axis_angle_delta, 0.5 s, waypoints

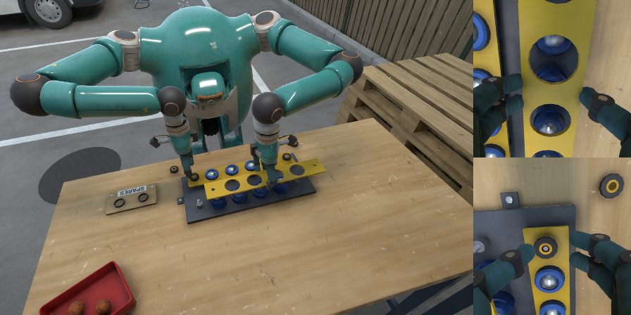R 359 -117 932, 0 -1 -100, -100 1 0, 33, tips 0 -25 146, 12 25 147, -12 25 147. L 462 96 935, -1 1 -100, 100 0 -1, 52, tips 0 34 145, 12 -34 146, -12 -34 146. Base. Camera 923 -73 1493, -70 14 -70, 24 97 -5

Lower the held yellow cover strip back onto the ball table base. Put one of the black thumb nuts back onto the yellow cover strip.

right position: -7.5 -5.1 -1.8; rotation: 0.82 -0.57 0.09 0.1; gripper: 3.4; thumb: 0.0 0.0 0.0; index: 0.0 0.0 0.0; middle: 0.0 0.0 0.0
left position: -0.1 -4.7 -2.1; rotation: -0.87 -0.47 0.14 0.3; gripper: 3.6; thumb: 0.0 -3.0 -0.9; index: 0.0 2.4 -0.6; middle: 0.0 2.3 -0.6
base: 0.0 0.0 0.0
